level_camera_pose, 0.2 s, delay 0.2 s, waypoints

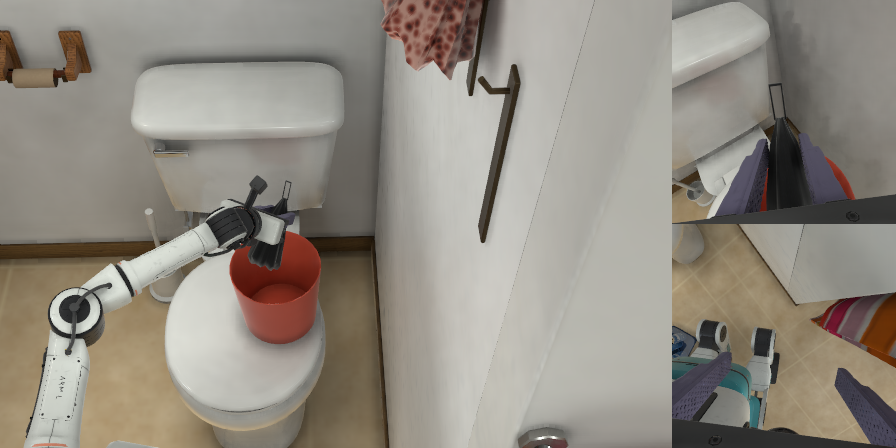R 41 1221 304, 0 100 0, 73 0 -69, 128. L -117 1425 1132, 31 69 66, 90 0 -43, 37. Camera 1755, 0 79 61, 100 0 0
R510805326500600500573500431128 L471856533531569566590500457037

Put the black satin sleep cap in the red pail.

L471877533531570564590500456033
